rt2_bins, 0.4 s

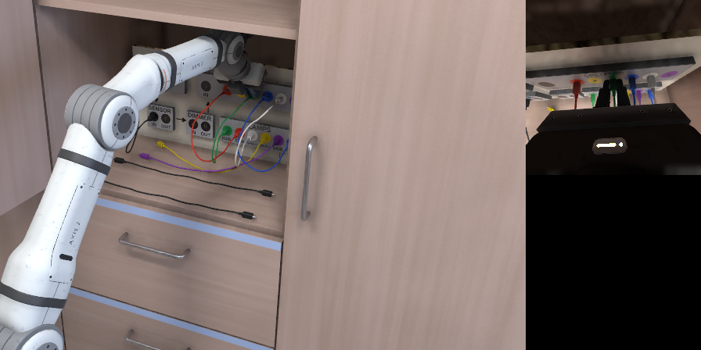R 813 -94 192, 74 -1 -67, -1 -100 0, 11. Base. Camera -530 -619 655, 85 31 -43, 36 -93 5

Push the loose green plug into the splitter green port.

0 128 128 128 129 130 128 195 128 128 128
